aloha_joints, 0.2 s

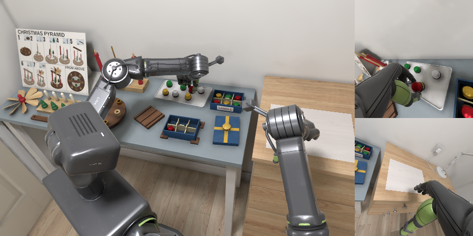R joints 116 58 -74 100 -95 98 -139, 474 -291 227, 0 0 -100, 100 0 0, 96, tips 15 -12 123, 21 106 124, 4 106 125, -13 107 122, -28 104 102. L joints 116 17 -118 66 85 -100 113, 602 214 83, 1 4 -100, -30 -95 -4, 13, tips 15 -27 124, 15 -67 125, 6 -43 70, -10 -40 62, -21 -40 56. Torso joints 231. Base. Camera -12 -449 848, 42 55 -72, 71 -69 -11
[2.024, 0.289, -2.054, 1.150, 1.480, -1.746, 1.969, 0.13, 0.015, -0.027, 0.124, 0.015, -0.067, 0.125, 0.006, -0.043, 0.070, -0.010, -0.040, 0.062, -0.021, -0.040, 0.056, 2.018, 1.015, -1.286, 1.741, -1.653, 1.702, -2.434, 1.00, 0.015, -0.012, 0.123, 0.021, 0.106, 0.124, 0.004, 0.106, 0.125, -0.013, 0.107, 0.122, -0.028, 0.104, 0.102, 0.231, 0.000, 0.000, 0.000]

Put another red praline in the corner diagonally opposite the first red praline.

[2.052, 0.281, -2.016, 1.310, 1.529, -1.810, 2.123, 0.00, 0.016, -0.032, 0.124, 0.016, -0.063, 0.124, 0.006, -0.043, 0.070, -0.010, -0.041, 0.062, -0.021, -0.039, 0.057, 2.016, 1.017, -1.287, 1.744, -1.655, 1.699, -2.433, 1.00, 0.015, -0.012, 0.123, 0.021, 0.106, 0.124, 0.004, 0.106, 0.125, -0.013, 0.107, 0.122, -0.028, 0.104, 0.102, 0.232, 0.000, 0.000, 0.000]
